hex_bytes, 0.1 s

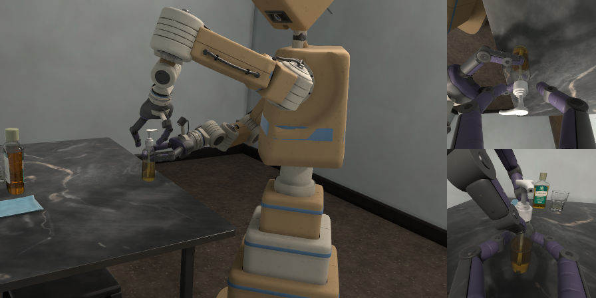R -190 389 1264, -76 18 -63, -64 0 77, 29, tips 0 -23 145, 0 23 146. L -192 342 1259, -23 90 37, -85 0 -52, 47, tips 0 32 146, 0 -32 146. Camera 460, 2 27 96, 100 -6 0

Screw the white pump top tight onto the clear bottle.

800800800800800800E268008008008008008007FA7FC7FC7FE8E2801A1E800800800800800800
